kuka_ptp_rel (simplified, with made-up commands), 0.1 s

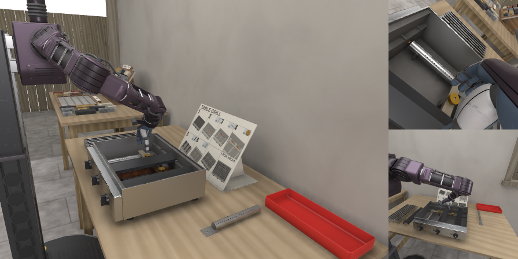R joints 38 76 -69 99 115 -54 -88, 348 -289 145, 0 0 -100, 1 100 0, 71, tips 13 -2 105, 18 81 105, 3 81 105, -10 81 102, -24 82 89. Torso joints 815. Base. Camera 3 -1243 537, 49 81 -31, 86 -51 3

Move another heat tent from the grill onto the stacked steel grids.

PTP_REL {A1 -0.67, A2 -1.78, A3 -1.36, A4 -2.50, A5 0.23, A6 1.33, A7 -2.03}
GRIP(71.2)
